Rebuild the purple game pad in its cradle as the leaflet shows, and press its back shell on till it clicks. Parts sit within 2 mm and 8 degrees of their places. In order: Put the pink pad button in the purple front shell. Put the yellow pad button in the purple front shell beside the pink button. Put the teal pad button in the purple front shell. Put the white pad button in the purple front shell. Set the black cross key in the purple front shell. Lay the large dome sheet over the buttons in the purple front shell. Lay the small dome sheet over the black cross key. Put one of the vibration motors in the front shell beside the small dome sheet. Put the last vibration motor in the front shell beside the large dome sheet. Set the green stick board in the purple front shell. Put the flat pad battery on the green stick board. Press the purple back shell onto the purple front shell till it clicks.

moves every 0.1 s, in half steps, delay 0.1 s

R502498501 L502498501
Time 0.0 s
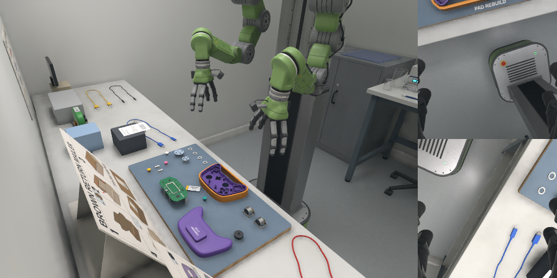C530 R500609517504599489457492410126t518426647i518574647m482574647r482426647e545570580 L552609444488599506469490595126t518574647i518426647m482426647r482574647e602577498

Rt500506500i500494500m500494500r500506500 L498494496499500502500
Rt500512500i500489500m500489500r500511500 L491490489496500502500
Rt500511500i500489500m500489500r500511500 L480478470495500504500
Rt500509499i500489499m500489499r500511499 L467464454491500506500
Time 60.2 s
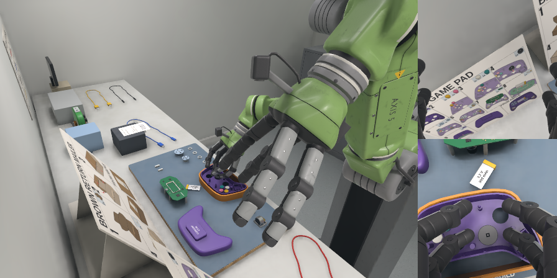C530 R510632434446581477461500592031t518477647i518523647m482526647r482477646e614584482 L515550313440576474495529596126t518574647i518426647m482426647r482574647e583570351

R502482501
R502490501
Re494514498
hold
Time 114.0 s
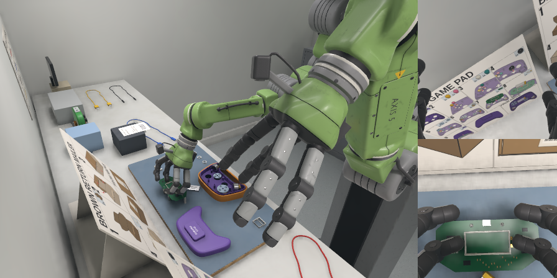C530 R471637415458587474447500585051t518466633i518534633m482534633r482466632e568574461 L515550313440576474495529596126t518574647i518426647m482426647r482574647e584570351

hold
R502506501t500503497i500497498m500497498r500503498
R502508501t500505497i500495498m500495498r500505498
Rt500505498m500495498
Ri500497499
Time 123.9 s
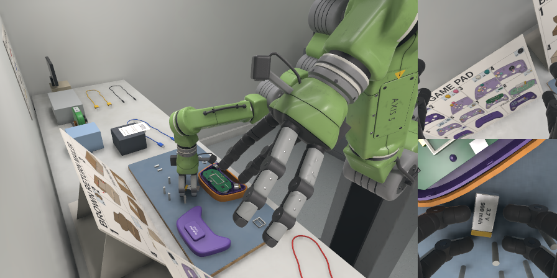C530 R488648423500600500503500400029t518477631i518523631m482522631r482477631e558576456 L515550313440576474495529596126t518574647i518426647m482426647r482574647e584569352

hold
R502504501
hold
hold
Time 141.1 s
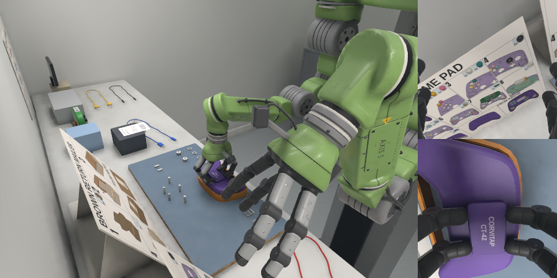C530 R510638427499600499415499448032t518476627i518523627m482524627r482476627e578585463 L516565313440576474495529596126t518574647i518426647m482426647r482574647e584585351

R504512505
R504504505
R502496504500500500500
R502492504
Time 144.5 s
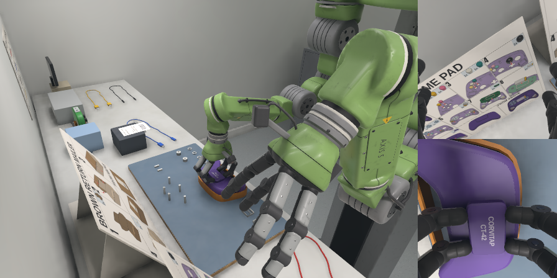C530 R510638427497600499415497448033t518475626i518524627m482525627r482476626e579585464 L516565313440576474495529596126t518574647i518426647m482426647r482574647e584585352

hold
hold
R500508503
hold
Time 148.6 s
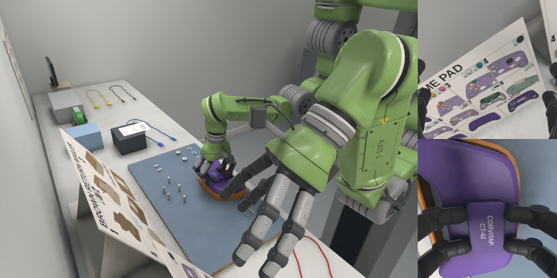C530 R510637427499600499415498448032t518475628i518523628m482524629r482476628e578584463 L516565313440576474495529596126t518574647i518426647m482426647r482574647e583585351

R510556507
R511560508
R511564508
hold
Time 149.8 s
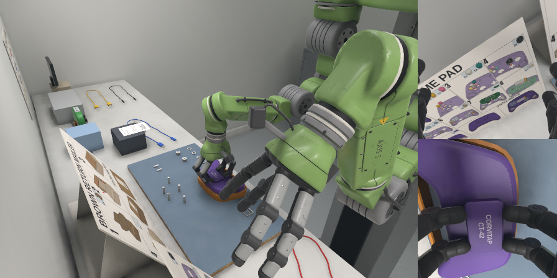C530 R509637427498600499415498448032t518474629i518522629m482522630r482475629e578584463 L515565313440576474495529596126t518574647i518426647m482426647r482574647e583585351

R500504503
R503502502
hold
R503500502
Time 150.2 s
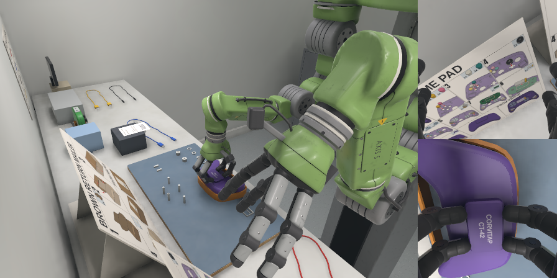C530 R509637427498600499415498448032t518474630i518522630m482523630r482475629e578584463 L515566313440576474495529596126t518574647i518426647m482426647r482574647e584585351

R503498502
R503496502m500496498
R503492502r500504499
R502490501i500497498
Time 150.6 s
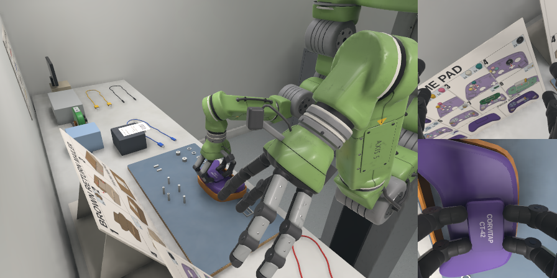C530 R510636427498600499415498448032t518474630i518522630m482523630r482476630e579584464 L515566313440576474495529596126t518574647i518426647m482426647r482574647e584585351

Rt500502499e494502498
Rr500505498
Ri500498499
hold
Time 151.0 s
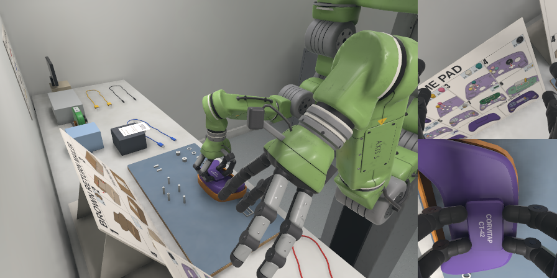C530 R510636427498600499415498448032t518474630i518522629m482523630r482475630e578584464 L515566313440576474495529596126t518574647i518426647m482426647r482574647e584585351

hold
hold
hold
hold
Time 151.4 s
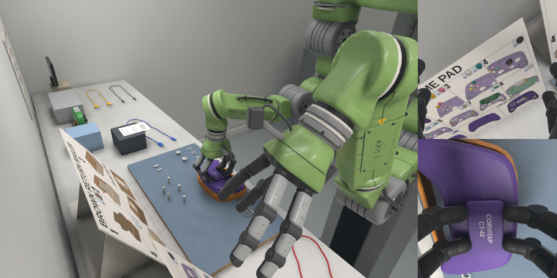C530 R510636427498600499415498448032t518474630i518522629m482523630r482475630e578584464 L515566313440576474495529596126t518574647i518426647m482426647r482574647e584585351

hold
Ri500498500
hold
Rm500497499
R502502501
R503508502
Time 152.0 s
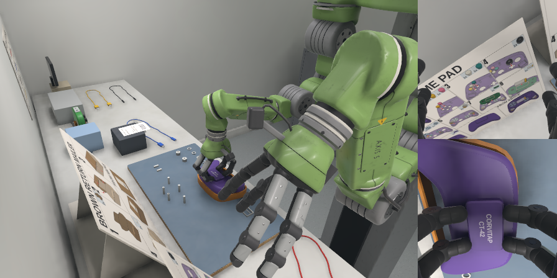C530 R510636427498600499415498448032t518474630i518522630m482523630r482475630e579584464 L515566313440576474495529596126t518574647i518426647m482426647r482574647e584585351

R503510502
hold
R500502503
hold
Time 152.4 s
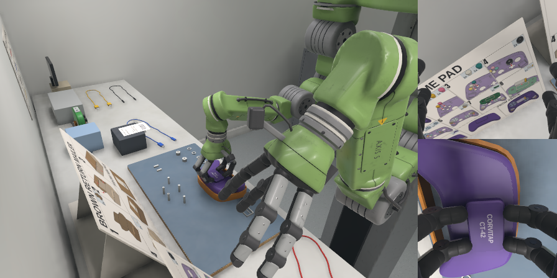C530 R510637427498600499415498448032t518475630i518523630m482523630r482476629e579584464 L515566313440576474495529596126t518574647i518426647m482426647r482574647e584585351

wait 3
Rt500501499i500499499m500498499r500502499
Rt500499500i500501500m500500501r500500501
R502500501m500501500r500499500
Rt500498500i500502500m500502500r500498500
Rt500497500i500502500m500503500r500498500
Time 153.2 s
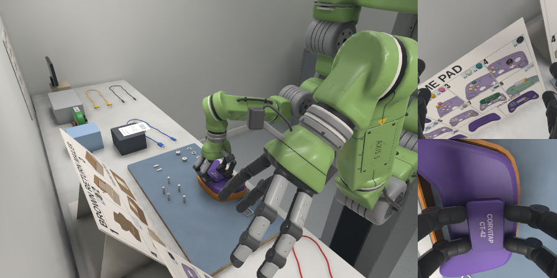C530 R510637427498600499415498448034t518474629i518524630m482525631r482475630e579584464 L515566313440576474495529596126t518574647i518426647m482426647r482574647e584585351

Rt500496500i500504500m500504500r500496500
Rt500496501i500506500m500506500r500495501
Rm500506500
Rr500496501
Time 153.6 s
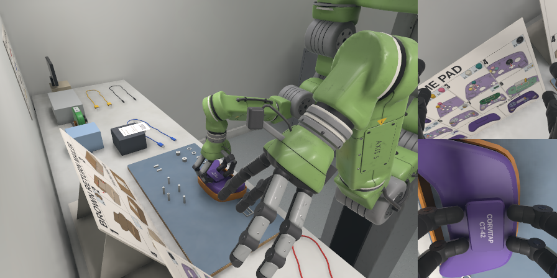C530 R510637427498600499415498448044t518470630i518529630m482530631r482471630e579584464 L515566313440576474495529596126t518574647i518426647m482426647r482574647e584585351

Rt500499501m500501500
Rr500497501
Rr500497501
hold
R500498503r500497501
R502494501r500497502e496504499
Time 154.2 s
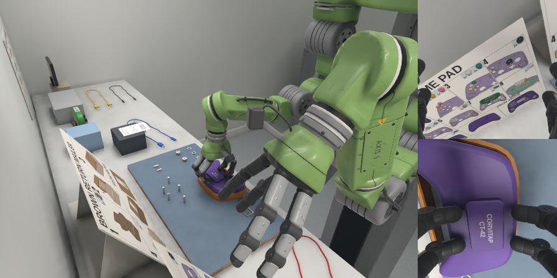C530 R510637427498600499415498448045t518469631i518531630m482531631r482468630e578584464 L515566313440576474495529596126t518574647i518426647m482426647r482574647e584585351

R502490501e496506499
R502480501r500501500e496500499
R500470503r500503499e494490498
R502460501e492486497
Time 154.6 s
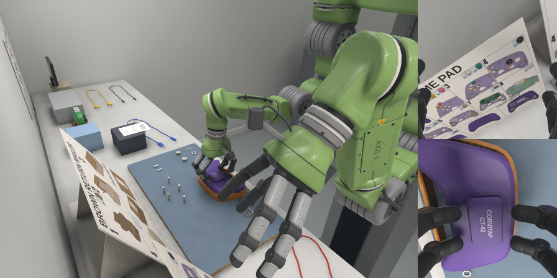C530 R510633427498600499415498448046t518469631i518531630m482531631r482467631e578584463 L515566313440576474495529596126t518574647i518426647m482426647r482574647e583585351

R503450502e489488495
R502446501e488488493
R500450503e486486492
R500460503e488488493
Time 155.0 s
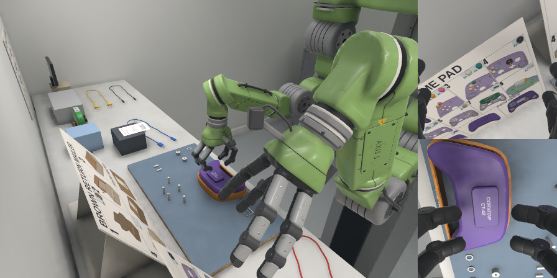C530 R510621427498600499415497448046t518469631i518531630m482531631r482469631e577581463 L515566313440576474495529596126t518574647i518426647m482426647r482574647e584585351

R502474501e492492497
R502486501e494494498
Re494498498
hold
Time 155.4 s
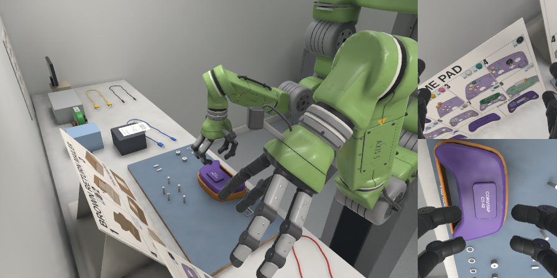C530 R510619427498600499415498448046t518469631i518531630m482531631r482469631e576580462 L515566313440576474495529596126t518574647i518426647m482426647r482574647e584585351

hold
hold
hold
hold
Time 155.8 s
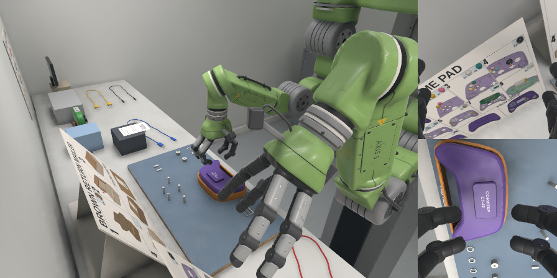C530 R510619427498600499415498448046t518469631i518531630m482531631r482469631e576580462 L515566313440576474495529596126t518574647i518426647m482426647r482574647e584585351

hold
hold
hold
hold
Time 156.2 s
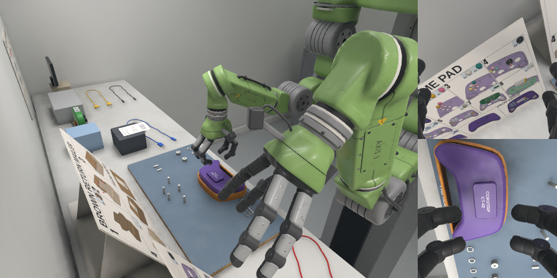C530 R510619427498600499415498448046t518469631i518531630m482531631r482469631e576580462 L515566313440576474495529596126t518574647i518426647m482426647r482574647e584585351

done
